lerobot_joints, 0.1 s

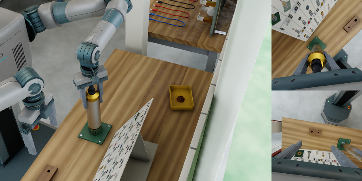R joints 119 51 -97 116 -67 96 -121, 503 -262 268, 0 0 -100, -12 99 0, 128. L joints 111 20 -98 108 -72 83 52, 521 22 193, 0 0 -100, -55 -83 0, 59. Torso joints 586. Base. Camera 1119 -796 1221, -32 65 -69, 89 46 2
{"right_j1.pos": 119.1, "right_j2.pos": 50.9, "right_j3.pos": -97.2, "right_j4.pos": 116.1, "right_j5.pos": -67.1, "right_j6.pos": 95.8, "right_j7.pos": -121.4, "right_grip.pos": 100, "left_j1.pos": 110.9, "left_j2.pos": 19.8, "left_j3.pos": -98.5, "left_j4.pos": 107.9, "left_j5.pos": -71.7, "left_j6.pos": 83.1, "left_j7.pos": 51.8, "left_grip.pos": 46, "t1.pos": 585.9, "forward.pos": 0.0, "left.pos": 0.0, "turn_left.pos": 0.0}

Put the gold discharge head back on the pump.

{"right_j1.pos": 119.2, "right_j2.pos": 50.9, "right_j3.pos": -97.2, "right_j4.pos": 116.1, "right_j5.pos": -67.1, "right_j6.pos": 95.8, "right_j7.pos": -121.3, "right_grip.pos": 100, "left_j1.pos": 108.2, "left_j2.pos": 20.1, "left_j3.pos": -94.8, "left_j4.pos": 107.6, "left_j5.pos": -73.3, "left_j6.pos": 86.6, "left_j7.pos": 17.1, "left_grip.pos": 38, "t1.pos": 585.8, "forward.pos": 0.2, "left.pos": -0.1, "turn_left.pos": 0.0}
